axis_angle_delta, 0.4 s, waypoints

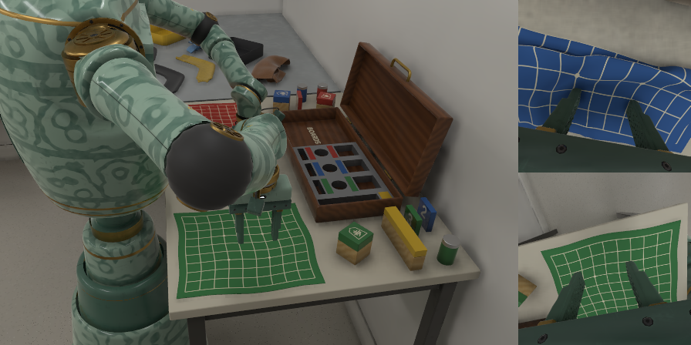R 279 -298 933, -1 0 -100, -100 9 1, 55. L 363 117 820, 1 0 -100, -12 -99 0, 61. Base. Camera 103 -958 1537, 21 80 -56, 97 -25 1

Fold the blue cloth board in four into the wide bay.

left position: -0.1 0.0 -0.8; rotation: -0.56 -0.83 0.06 0.1; gripper: 5.8
base: 0.0 0.0 0.0
